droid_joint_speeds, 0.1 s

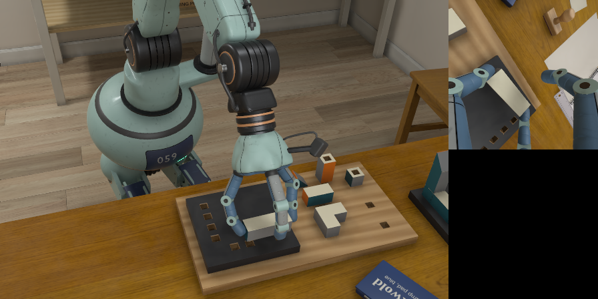R joints 7 7 101 -6 26 74, 591 -88 93, 51 -14 -85, 18 -95 27, 76, tips 0 -53 147, 32 18 145, -41 26 147. Torso joints 30. Base. Camera 979 -424 658, -65 42 -63, 53 85 1

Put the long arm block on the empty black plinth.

[-0.02, -0.06, 0.27, -0.38, -0.37, 0.53, 0.54, 0.000, -0.015, 0.002, 0.000, 0.000, 0.000, -0.002, 0.017, 0.000, 0.000, 0.000, 0.000, 0.00]
